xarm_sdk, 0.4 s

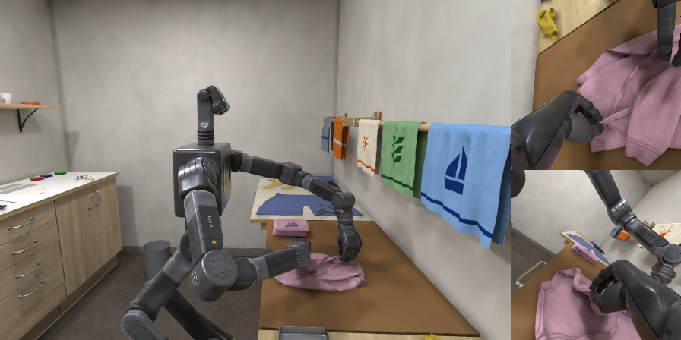R 335 -79 860, 5 54 -84, 8 83 55, 0, tips 14 44 122, 21 57 125, 4 57 124, -13 53 122, -28 55 109. L 523 -15 840, -10 32 -94, -29 90 34, 1, tips 15 -38 125, 21 -54 126, 4 -54 125, -12 -48 122, -27 -50 109. Base. Camera 253 -1152 1390, -6 98 -18, 100 6 -1
right.set_servo_cartesian([335.0, -78.8, 860.2, 146.9, -0.1, 174.6])
right.set_gripper_position(0)
right.move_thumb(14.0, 44.2, 122.0)
right.move_index(20.7, 57.0, 125.1)
right.move_middle(3.9, 56.7, 124.4)
right.move_ring(-12.7, 53.3, 122.0)
right.move_little(-28.0, 54.8, 109.2)
left.set_servo_cartesian([523.2, -14.7, 839.7, 160.4, 0.1, -162.2])
left.set_gripper_position(9)
left.move_thumb(15.4, -38.1, 124.6)
left.move_index(21.2, -54.1, 125.6)
left.move_middle(3.6, -54.1, 125.5)
left.move_ring(-12.1, -48.2, 121.9)
left.move_little(-27.3, -49.6, 109.1)
base.move(0.0, 0.0, 0.0)

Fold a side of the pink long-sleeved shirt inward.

right.set_servo_cartesian([324.7, -88.7, 843.2, 146.9, -0.1, 175.1])
right.move_thumb(16.0, 50.9, 119.3)
right.move_index(20.4, 49.8, 122.6)
right.move_middle(4.1, 55.6, 123.6)
right.move_ring(-12.7, 53.2, 122.1)
left.set_servo_cartesian([525.6, -12.2, 829.8, 161.6, 0.0, -162.2])
left.set_gripper_position(4)
left.move_thumb(14.8, -40.4, 123.7)
left.move_index(21.1, -52.7, 125.2)
left.move_middle(3.6, -53.6, 125.3)
left.move_ring(-12.1, -48.1, 121.9)
left.move_little(-27.2, -49.5, 109.1)
base.move(0.1, 0.0, 0.0)
